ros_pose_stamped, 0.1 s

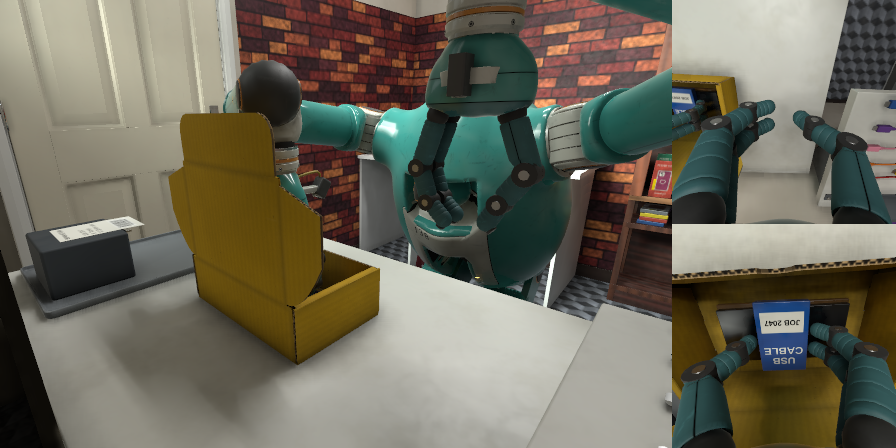R 581 10 36, -1 0 -100, 2 100 0, 58, tips 0 -39 146, 12 37 146, -12 35 146. L 528 230 159, 0 1 -100, 1 100 1, 19, tips 0 19 145, 12 -18 146, -12 -18 147. Base. Camera 851 371 252, -69 -66 -30, -69 72 -2
right_pose: {position: {x: 0.5808, y: 0.0100, z: 0.0362}, orientation: {x: -0.011, y: -1.000, z: -0.001, w: 0.003}}
right_gripper: {position: 0.0580}
right_thumb: {thumb_x: 0.0000, thumb_y: -0.0392, thumb_z: 0.1457}
right_index: {index_x: 0.0115, index_y: 0.0365, index_z: 0.1463}
right_middle: {middle_x: -0.0115, middle_y: 0.0353, middle_z: 0.1462}
left_pose: {position: {x: 0.5279, y: 0.2297, z: 0.1593}, orientation: {x: 0.004, y: 1.000, z: 0.005, w: 0.002}}
left_gripper: {position: 0.0194}
left_thumb: {thumb_x: 0.0000, thumb_y: 0.0187, thumb_z: 0.1451}
left_index: {index_x: 0.0115, index_y: -0.0176, index_z: 0.1462}
left_middle: {middle_x: -0.0115, middle_y: -0.0179, middle_z: 0.1468}
base: {forward: 0.0000, left: 0.0000, turn_left: 0.000}

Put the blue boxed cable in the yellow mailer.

right_pose: {position: {x: 0.5805, y: 0.0083, z: 0.0487}, orientation: {x: -0.011, y: -1.000, z: 0.001, w: 0.004}}
right_gripper: {position: 0.0643}
right_thumb: {thumb_x: 0.0000, thumb_y: -0.0413, thumb_z: 0.1457}
right_index: {index_x: 0.0115, index_y: 0.0397, index_z: 0.1464}
right_middle: {middle_x: -0.0115, middle_y: 0.0396, middle_z: 0.1473}
left_pose: {position: {x: 0.5285, y: 0.2299, z: 0.1589}, orientation: {x: 0.004, y: 1.000, z: 0.005, w: 0.002}}
left_gripper: {position: 0.0192}
left_thumb: {thumb_x: 0.0000, thumb_y: 0.0188, thumb_z: 0.1451}
left_index: {index_x: 0.0115, index_y: -0.0177, index_z: 0.1462}
left_middle: {middle_x: -0.0115, middle_y: -0.0177, middle_z: 0.1467}
